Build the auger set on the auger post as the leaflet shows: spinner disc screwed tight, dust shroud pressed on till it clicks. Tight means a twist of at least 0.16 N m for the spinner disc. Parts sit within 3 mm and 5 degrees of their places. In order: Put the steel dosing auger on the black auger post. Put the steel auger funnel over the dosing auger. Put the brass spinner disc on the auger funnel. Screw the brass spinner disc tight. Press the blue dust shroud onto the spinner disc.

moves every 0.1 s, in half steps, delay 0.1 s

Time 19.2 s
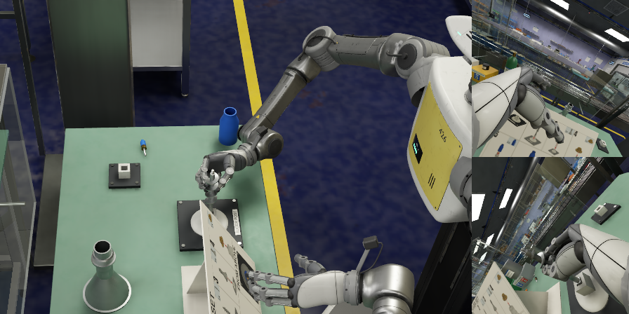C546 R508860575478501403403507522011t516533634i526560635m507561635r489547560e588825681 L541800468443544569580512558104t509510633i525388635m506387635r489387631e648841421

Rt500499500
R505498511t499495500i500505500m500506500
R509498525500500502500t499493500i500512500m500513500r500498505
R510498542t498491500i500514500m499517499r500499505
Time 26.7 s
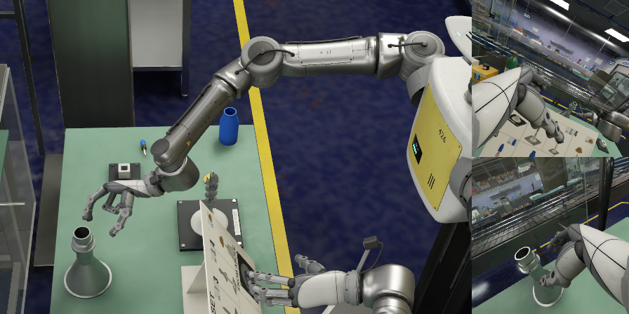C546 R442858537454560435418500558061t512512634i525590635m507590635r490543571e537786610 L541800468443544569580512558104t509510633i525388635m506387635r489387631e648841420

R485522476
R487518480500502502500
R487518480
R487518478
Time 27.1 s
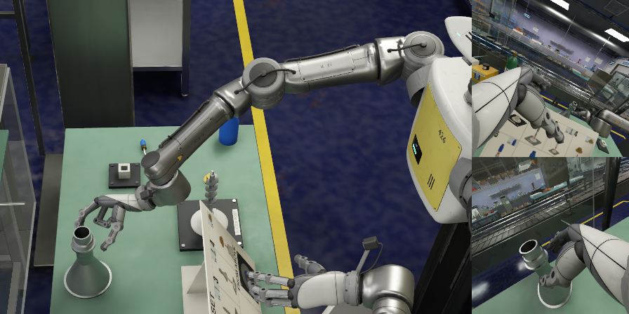C546 R436864530454560435418500558061t512512634i525590635m507590635r490543571e540794595 L541800468443544569580512558104t509510633i525388635m506387635r489387631e648841420

R490516482
R495510489
hold
hold
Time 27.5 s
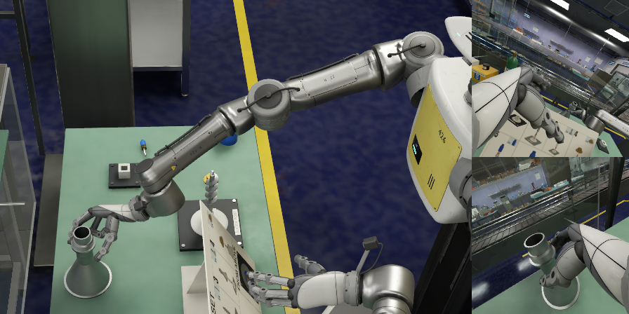C546 R434868526454560435419500558061t512512634i525590635m507590635r490543571e543799587 L541800468443544569580512558104t509510633i525388635m506387635r489387631e648841420

hold
hold
hold
hold
R508496503
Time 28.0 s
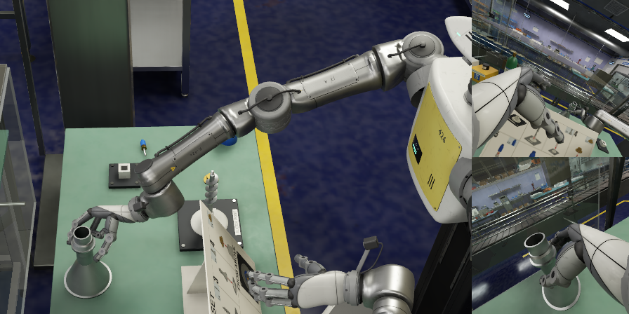C546 R434868526453560435419500558061t512512634i525590635m507590635r490543571e543799587 L541800468443544569580512558104t509510633i525388635m506387635r489387631e648841420

hold
R507496505
hold
hold
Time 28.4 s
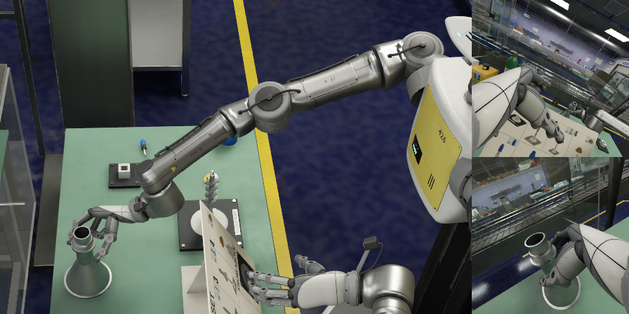C546 R434868526453560435419500558061t512512634i525590635m507590635r490543571e543799587 L541800468443544569580512558104t509510633i525388635m506387635r489387631e648841420

Rt500501500i500498500m500498500
Rt501504500i500495500m500495500
hold
Rt501504500i500495500m500495500
Rt501504500i500495500m500495500
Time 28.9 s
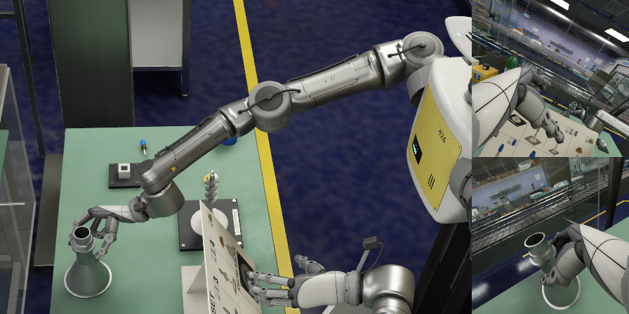C546 R434868526453560435419500558053t513516634i525585636m507585635r490543571e543799587 L541800468443544569580512558104t509510633i525388635m506387635r489387631e648841420

Rt501504500i500495500m500495500
Rt501504500i500495500m500495500
Rt501504500i500495500m500495500
Rt501504500i500495500m500495500
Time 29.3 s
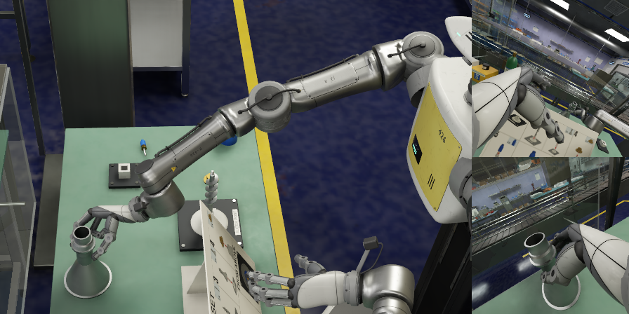C546 R434868526453560435419500558043t514520634i525579636m507579635r490543571e543799587 L541800468443544569580512558104t509510633i525388635m506387635r489387631e648841420

Rt501504500i500495500m500495500
Rt501504500i500495500m500495500
Rt500504499i500497499m500498499
Rt501515497i499493498m500494497r500501498
Rt502526493i498488496m500489495r500500497
R508494503t502528492i498486496m500487495r500500497
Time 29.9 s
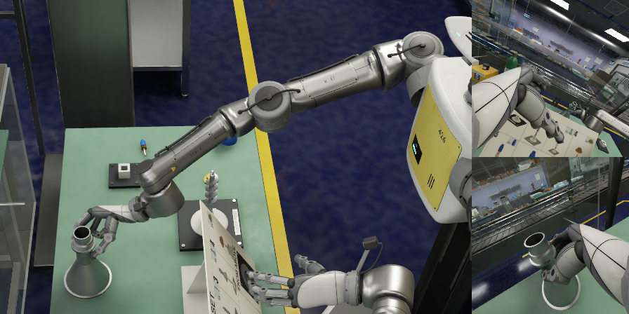C546 R434868526453560435419500558035t514524634i525575635m507575635r490544569e543799587 L541800468443544569580512558104t509510633i525388635m506387635r489387631e648841420

R508482503t502528492i498485496m500487496r500500497
R508468503t502527492r500500497
R505446505t502528492r500500497
R509428505t502529491r500500497
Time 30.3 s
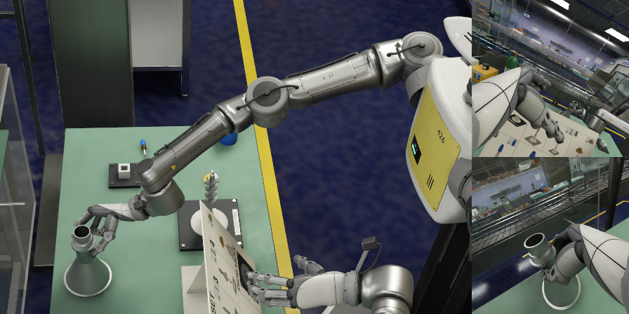C546 R434863526453560435419500558034t514524634i525574635m507574635r490543566e541795591 L541800468443544569580512558104t509510633i525388635m506387635r489387631e648841420

R513408508500504500500t502529491r500501497
R517396510498506500500t502529491r500501497
R522390515498506500500t502528491e488422539 Le496500499
R527390522500506500500t502528491i499486496r499501498e490416541
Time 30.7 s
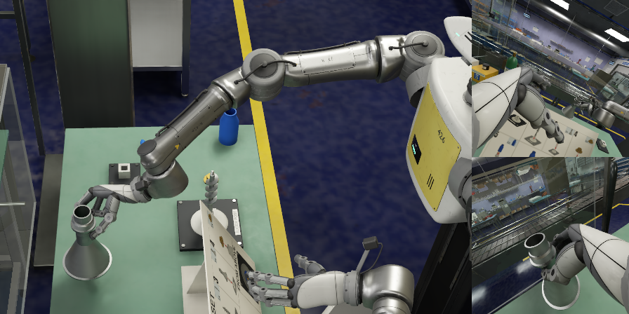C546 R436844528451560437421500562034t514524634i525574635m507574635r490544562e537779601 L541800468443544569580512558104t509510633i525388635m506387635r489387631e648841420

R536392529500506500500t502528491m499487495
R546400535500508500500t502528491r500501499
R557408542500510500500t502528492r500502499
R566418550500510500500t502528492
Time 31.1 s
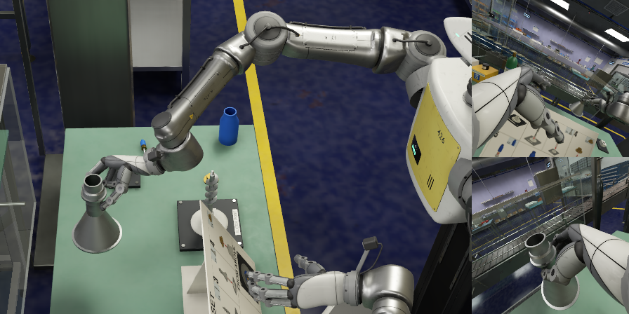C546 R443826534447560440425499566034t514524634i525574635m506574635r489545561e537765610 L541800468443544569580512558104t509510633i525388635m506387635r489387631e648841420

R571428555498510500500t502528491
R575434555498512498500t502528491
R577438555500512498500t502528491
R579440554500512500500t502528491
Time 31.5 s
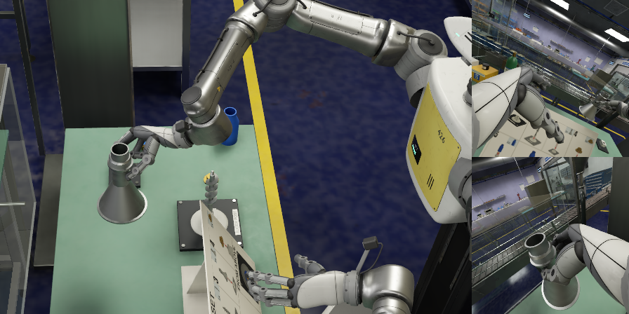C546 R461811547441560445432500573034t514524634i525574635m506574635r489547560e542748627 L541800468443544569580512558104t509510633i525388635m506387635r489387631e648841420

R583444552500514500500t502528492
R587450553500514500500t502528492e524456534
R590458551500514500500t502528492e524458532
R594466550500514498500t502528491e522466529
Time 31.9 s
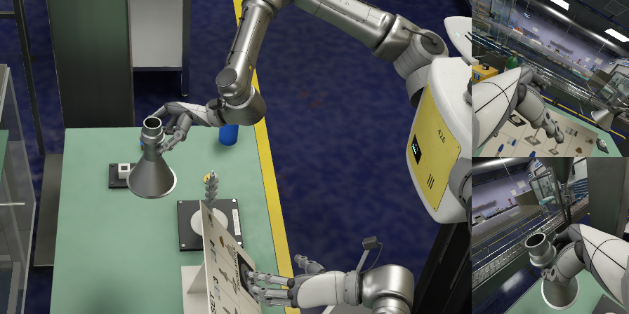C546 R479801558436559452439499580034t514524634i525574635m506574635r489547560e547738636 L541800468443544569580512558104t509510633i525388635m506387635r489387631e648840420

R596476550500514498500t502528491e521474525
R598490548500516500500t502528492e516480518
R596504546500516500500t501528492e507492507
R593516541500516500500t501528492e500498498
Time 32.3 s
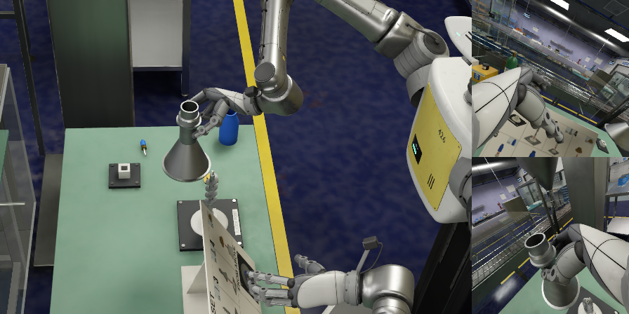C546 R497799567432560458447500585034t514524634i525574635m506574635r489547560e551734641 L541800468443544569580512558104t509510633i525388635m506387635r489387631e648841420

R572528532500514500500t501528492
R548534521500512500500t501528492
R527526512500510498500t501528492m500488496
R515512506t501529492
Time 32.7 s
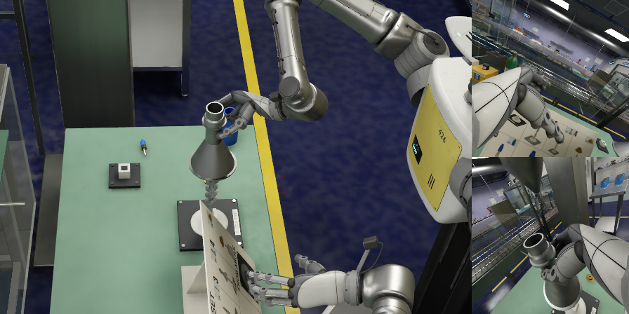C546 R510806573428560464455499589034t514524634i525574635m506574635r489547560e549735639 L541800468443544569580512558104t509510633i525388635m506387635r489387631e648841420

R508500503500502500500t501529492
R506496503t501528491
Rt501528491
Rt501528491
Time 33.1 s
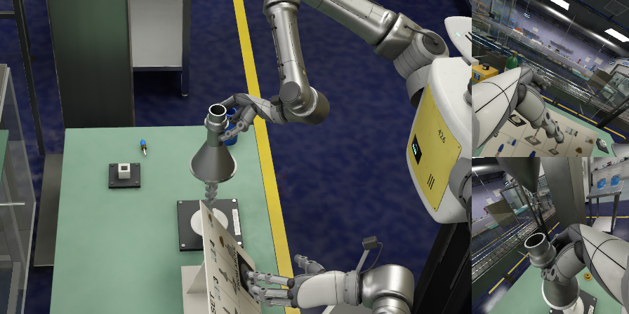C546 R511807573428560466457500590034t514524634i525574635m507574635r489547560e548737638 L541800468443544569580512558104t509510633i525388635m506387635r489387631e648841420

Rt501528491
Rt501528491
R504494503t501528491
R502496502t501528491
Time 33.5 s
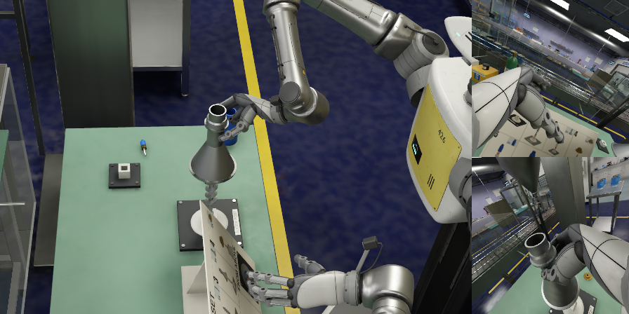C546 R511807573428560466457500590034t514524634i525574635m507574635r489547560e548737637 L541800468443544569580512558104t509510633i525388635m506387635r489387631e648841420

Rt501528491
Rt501528491
Rt501528491
Rt501528491
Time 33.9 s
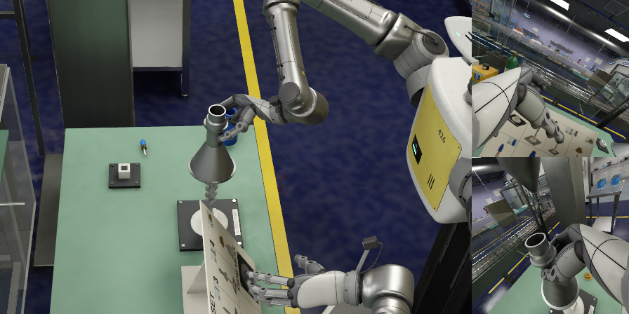C546 R510808573428560466457500590034t514524634i525574635m507574635r489547560e548737637 L541800468443544569580512558104t509510633i525388635m506387635r489387631e648841420

R504500503t501528491
R503518505t501528491
R503538505t501528492
R503552507500502500500t500528492
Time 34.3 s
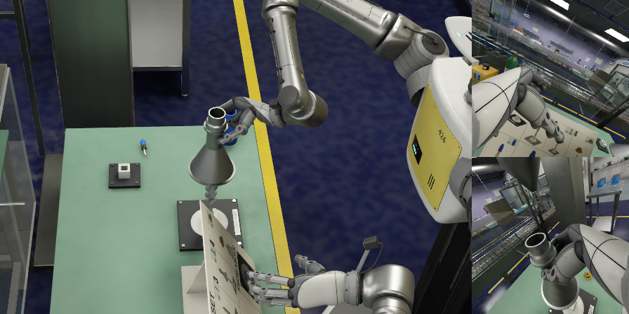C546 R510813573428560466457500590034t514524634i525574635m507574635r489547560e546741636 L541800468443544569580512558104t509510633i525388635m506387635r489387631e648841420

R505560507500502498500t500528491
R506562503t500528491
R506560503t500528491
R506554503t500528491
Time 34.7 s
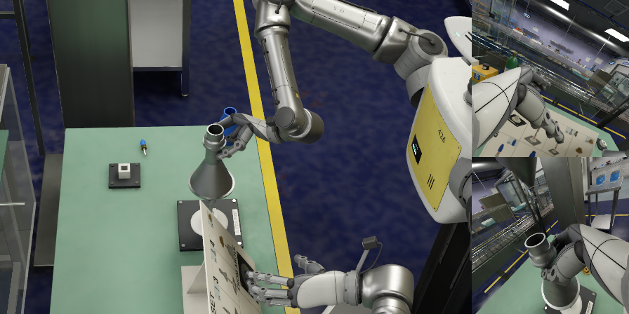C546 R510826573428561466458500591034t514524634i525574635m507574635r489547560e543748634 L541800468443544569580512558104t509510633i525388635m506387635r489387631e648841420

R506548503t500528491e489530480
R505540505t500528491e492512473
R504532503t500528491e494506473
R504530503t500528491e495514481
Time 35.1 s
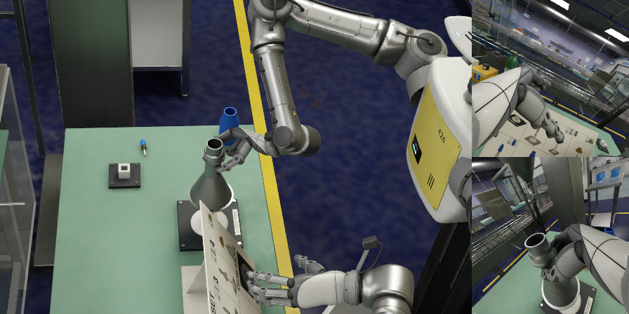C546 R510838573428561466458500591034t514524634i525574635m507574635r489547560e540756628 L541800468443544569580512558104t509510633i525388635m506387635r489387631e648840420

R506532503t500528491e494524485
R503538505t500528491e494530487
R503544505t500528491e494524471
R505548505t500528492e493520467
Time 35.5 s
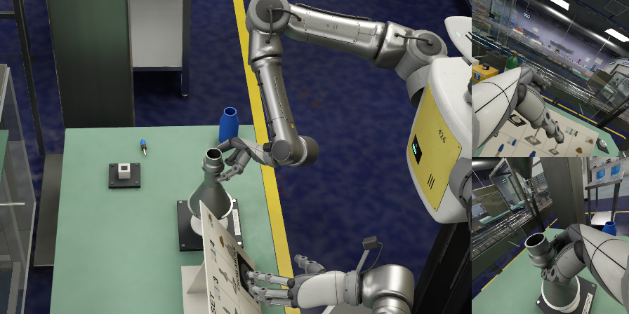C546 R510848574428561467458500591034t514524634i525574635m507574635r489547560e538761623 L541800468443544569580512558104t509510633i525388635m506387635r489387631e648841420

R506548501t500528492e493532475
R506544503t500528491e496540487
R503534505t500528491e497530490
R503524505t500528491e499524496
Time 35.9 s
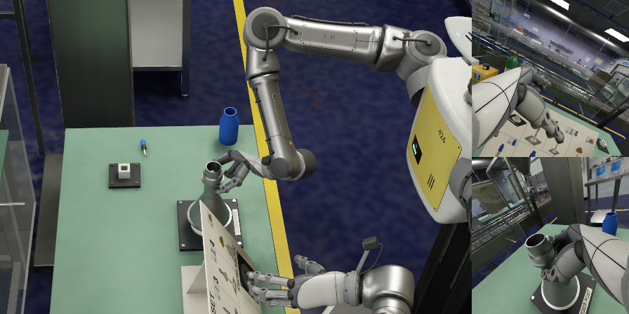C546 R510857573428561466458500591034t514524634i525574635m507574635r489547560e537767619 L541800468443544569580512558104t509510633i525388635m506387635r489387631e648841420

R504516503t500528491e499522496
R506514503t500528491e499516494
R504512503t500528492e499516496
R504512503t500528492e498514498
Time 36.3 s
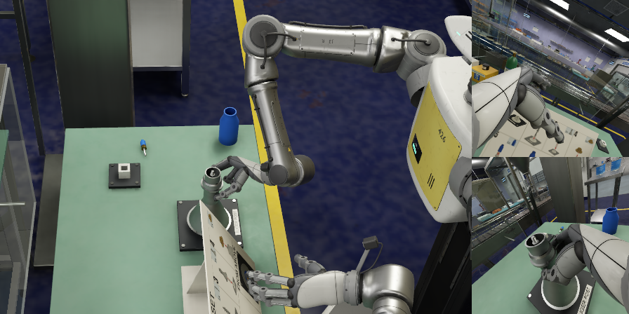C546 R511863574428561467458500591034t514524634i525574635m507574635r489547560e537773618 L541800468443544569580512558104t509510633i525388635m506387635r489387631e648841420

R504506503t500528491
Rt500528491
Rt500528491
Rt500528491
